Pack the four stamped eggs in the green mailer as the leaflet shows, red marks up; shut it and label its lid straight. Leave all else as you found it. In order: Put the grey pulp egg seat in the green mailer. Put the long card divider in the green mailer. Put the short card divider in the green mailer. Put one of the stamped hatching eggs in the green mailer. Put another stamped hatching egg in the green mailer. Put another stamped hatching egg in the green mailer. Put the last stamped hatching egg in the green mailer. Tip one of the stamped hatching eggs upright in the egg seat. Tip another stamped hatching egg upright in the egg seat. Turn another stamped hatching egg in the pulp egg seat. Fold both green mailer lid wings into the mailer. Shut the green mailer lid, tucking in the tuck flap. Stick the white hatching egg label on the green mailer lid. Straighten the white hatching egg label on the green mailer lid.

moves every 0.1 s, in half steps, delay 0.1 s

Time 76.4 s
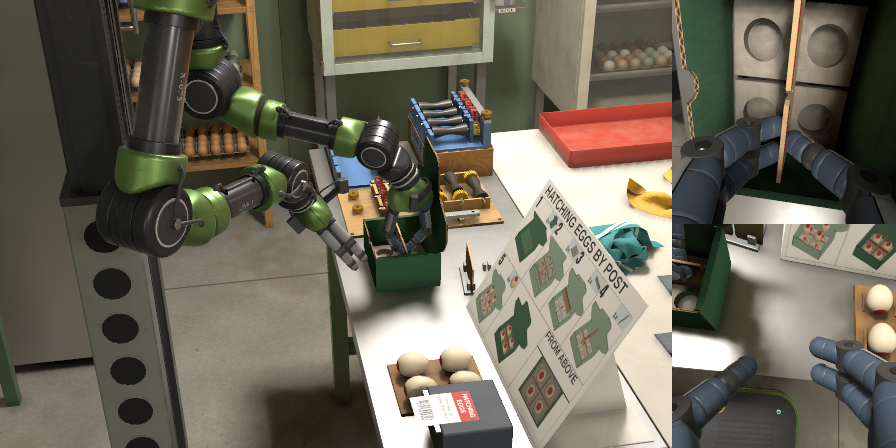C529 R499721628559581501531479407040t500471646i512528646m488528646e431650538 L525741667491600499599509514000t500508645i512493646m488493646e432659684

L497508499
L497510499
hold
hold
hold
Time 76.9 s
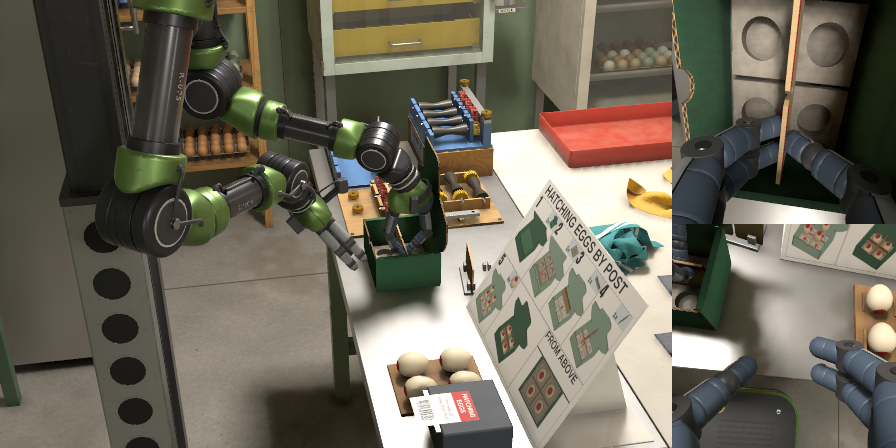C529 R499721628559581501531479407040t500471646i512528646m488528646e431649538 L526742667491600499599509514000t500507644i512493646m488492646e433659684

L498500501
L496494502
L498494501
L500496500
L500500500
L498504501
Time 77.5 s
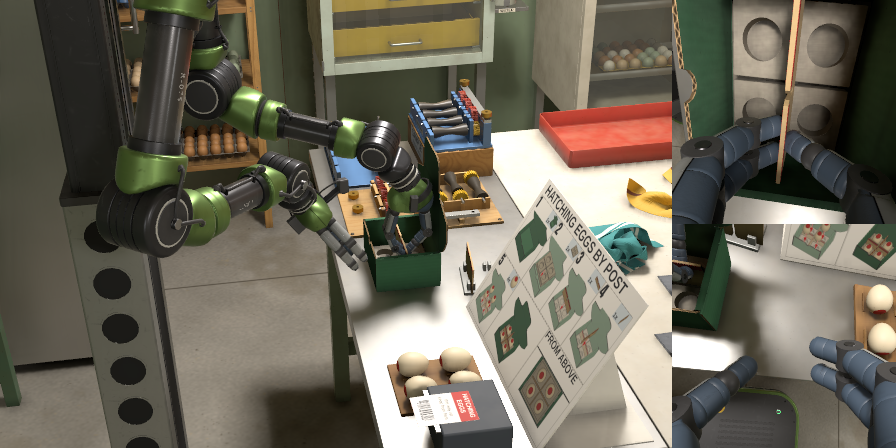C529 R499721628559581501531479407040t500471646i512528646m488528646e431650538 L526741667491600499599509514000t500507644i512492646m488492646e433659684

L498508501t500490496i500511495m500510496
L498508501
L498508501
hold
hold
